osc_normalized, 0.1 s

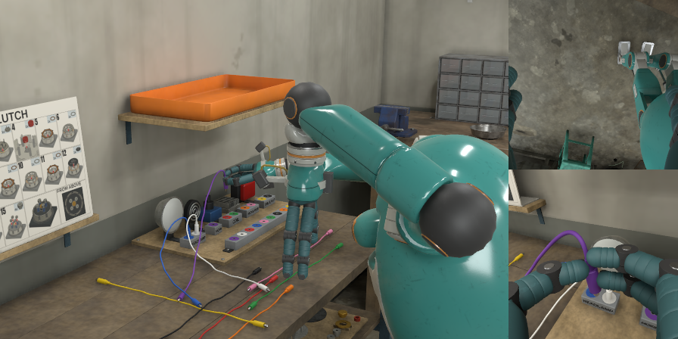R 596 -383 209, 97 15 -20, 15 -99 1, 2, tips 0 -12 131, 12 3 131, -12 10 132. L 232 370 325, 0 0 -100, 0 -100 0, 126, tips 0 75 145, 12 -74 147, -12 -74 147. Base. Camera 41 1428 752, 24 -93 -26, -97 -25 0

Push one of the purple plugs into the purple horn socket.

[0.041, -0.114, -0.109, -0.004, 0.015, 0.004, 1.00, 0.000, 0.000, 0.000, 0.000, 0.000, 0.000, 0.000, 0.000, 0.000, 0.000, 0.000, 0.000, 0.000, 0.000, 0.000, -1.00, 0.000, 0.000, 0.000, 0.000, 0.000, 0.000, 0.000, 0.000, 0.000, 0.000, 0.000, 0.000]
